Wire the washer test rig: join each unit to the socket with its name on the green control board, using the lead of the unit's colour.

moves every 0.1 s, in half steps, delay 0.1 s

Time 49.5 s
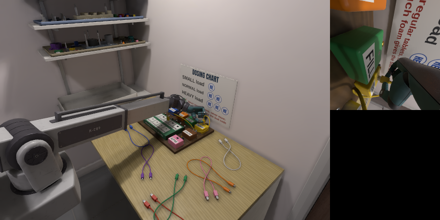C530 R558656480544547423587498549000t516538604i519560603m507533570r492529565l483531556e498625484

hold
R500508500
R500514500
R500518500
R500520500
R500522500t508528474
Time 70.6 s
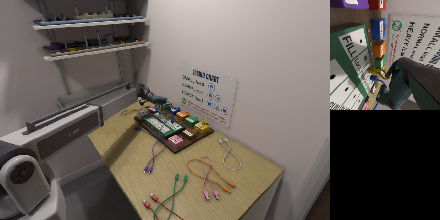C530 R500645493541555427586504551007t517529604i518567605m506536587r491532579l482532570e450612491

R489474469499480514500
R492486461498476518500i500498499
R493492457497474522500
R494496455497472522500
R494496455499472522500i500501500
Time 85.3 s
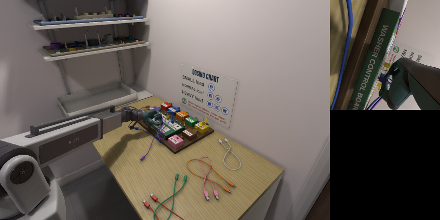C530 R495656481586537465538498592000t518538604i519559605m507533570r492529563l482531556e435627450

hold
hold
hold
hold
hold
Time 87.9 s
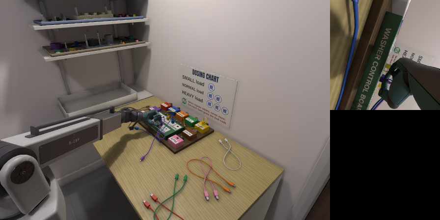C530 R494657481586538465538498592000t518538604i519560604m507532569r492528563l482531556e434628450

Rt500499500r499500500l501500500
Ri500502500r499500500l501500500
Rt500498499r500500501
Rt500496500i499504501r501500500
Rt500493500i499507501m500500503r500500503l500500506
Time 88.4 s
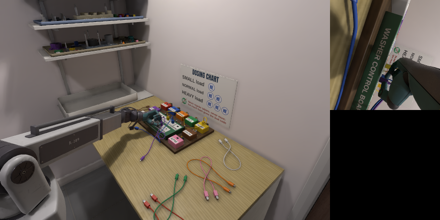C530 R494657482586537465538498592000t518537604i519561604m507532570r491528564l482531555e434628450

Rm500502509r500501506l500500505
Ri500503500m500502512l500501510
Rt500498500m500502511r500502509l500501505
Rt499499500i500499500m500501503l500501508
R500500500m499502506r500502506l500501506
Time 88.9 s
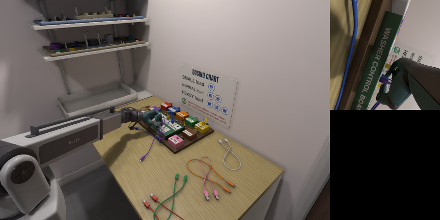C530 R494657482586537465538498592006t518530604i518568605m507534582r492530573l482531564e434628450

R496496501m499501503l500501506
R491492504l500501502
R484488507502500502500m500501502l500501502
R482484508503500507500m500501502
R487484505505500515500
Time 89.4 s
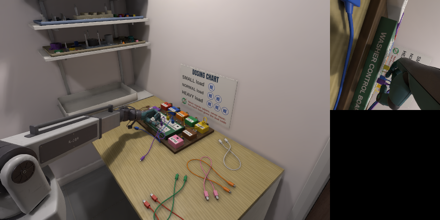C530 R491656483586539465538498592007t517529604i518567605m506536585r492531578l482532570e432627451

R493486503509500525500
R498486500511500531500
R502488500513500534500
R504488501514500536500
R504488501514500536500
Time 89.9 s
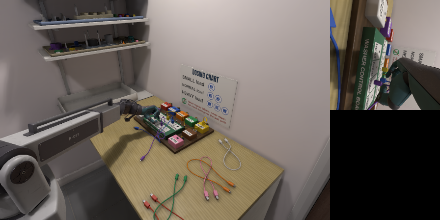C530 R489653484573561470539499592007t517529604i518567605m506536586r492532578l482532570e435616450

R502488498514500536500
R504490499515500534500
R504490499515500534500
R504490499513502534500
R504490499512508529500
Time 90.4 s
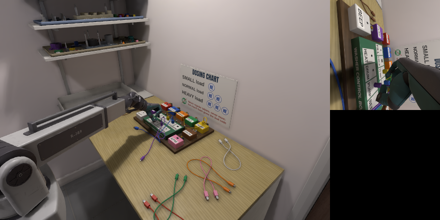C530 R488651484550584480539499592007t517529604i518567605m506536586r492532578l482532570e444605445

R504492499509514523500
R502496498507522514500
R502496498503530507500
R502496498502536502500
R502498498500538500500
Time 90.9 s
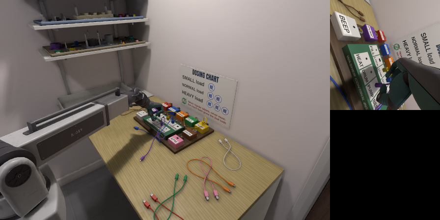C530 R488650484534592478556499583007t517529604i518567605m506536586r492532578l482532570e448601447

R502498498500538500500
R502498500500536500500
R502498500498536500500
R502498498498538500500
R502498498498538500500
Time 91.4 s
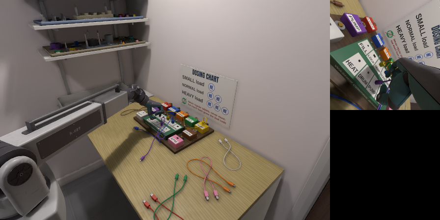C530 R488649483525592468580499559007t517529604i518567605m506536586r492532578l482532570e446600456

R502498498500538500500
R502498500500536500500
R502496498498536500500
R502496500498536500500
R502498500500538500500
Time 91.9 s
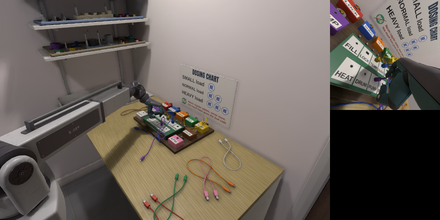C530 R487648483513591462596499529007t517529604i518567605m506536586r492532578l482532570e446600466

R502498498500538500500
R502498498500538500500
R502496498500536502500
R502494500500536502500
R502488502498534500500
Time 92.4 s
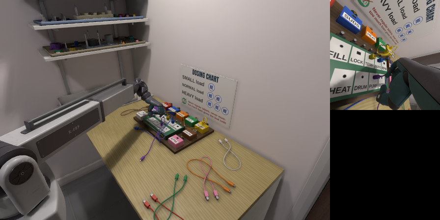C530 R487648482499592460600499495007t517529604i518567605m506536586r492532578l482532570e450599476

R503478505498528500500
R504460509500518500500
R505444513500510502500
R504434517
R504434517
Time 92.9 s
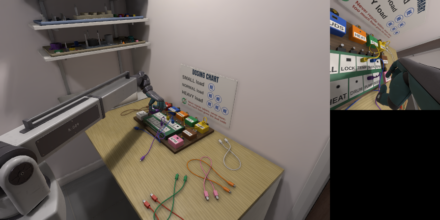C530 R487638485491592461597499477007t517529604i518567605m506536586r492532578l482532570e454592484

R503450513
R505468507
R503484503
hold
hold
